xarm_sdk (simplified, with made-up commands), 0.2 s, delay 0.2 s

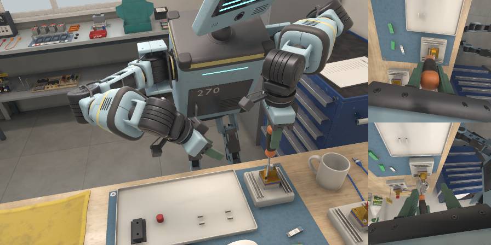R 516 -147 226, -16 64 -75, -97 -23 0, 50. L 535 10 239, 0 1 -100, -99 17 0, 29. Base. Camera 1041 -293 740, -78 11 -61, 20 98 -7
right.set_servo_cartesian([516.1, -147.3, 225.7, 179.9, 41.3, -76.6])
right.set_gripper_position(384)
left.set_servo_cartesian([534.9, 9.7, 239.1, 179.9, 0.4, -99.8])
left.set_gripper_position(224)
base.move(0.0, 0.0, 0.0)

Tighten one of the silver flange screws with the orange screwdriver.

right.set_servo_cartesian([516.1, -147.4, 225.6, 179.9, 41.3, -76.5])
left.set_servo_cartesian([535.7, 10.0, 232.5, 179.6, 0.1, -136.6])
left.set_gripper_position(6)
